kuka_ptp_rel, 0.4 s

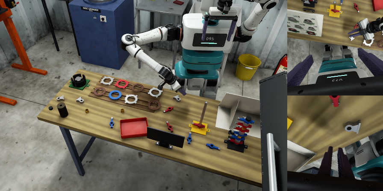R joints 96 65 -117 122 -63 52 109, 309 -141 119, -21 56 -80, -94 -35 0, 15. L joints 155 5 -105 73 -26 104 -113, 305 -13 534, 0 0 -100, 0 -100 0, 128. Torso joints 399. Base. Camera 1437 -371 1186, -71 -3 -70, -4 100 0

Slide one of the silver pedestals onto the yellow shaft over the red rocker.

R: PTP_REL {A1 -7.33, A2 0.87, A3 -2.93, A4 -1.38, A5 -3.55, A6 -1.62, A7 -10.81}
R: GRIP(76.0)
L: PTP_REL {A1 0.01, A2 0.06, A3 0.00, A4 0.09, A5 0.00, A6 -0.04, A7 0.01}
